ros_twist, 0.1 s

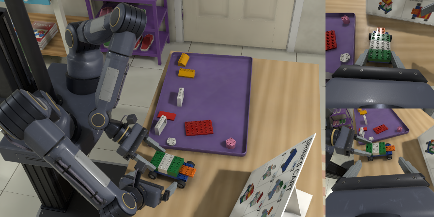R 449 -308 120, 15 81 -57, 98 -19 0, 110. L 418 -182 52, 82 -16 -55, -19 -98 0, 63. Base. Camera 691 -958 1093, -21 68 -71, 97 22 -7

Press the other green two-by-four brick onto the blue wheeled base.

right_twist: {linear: {x: 0.000, y: 0.000, z: 0.000}, angular: {x: 0.00, y: 0.00, z: 0.00}}
right_gripper: {position: 0.110}
left_twist: {linear: {x: 0.000, y: 0.000, z: 0.000}, angular: {x: 0.00, y: 0.00, z: 0.00}}
left_gripper: {position: 0.076}
cmd_vel: {linear: {x: 0.000, y: 0.000}, angular: {z: 0.00}}
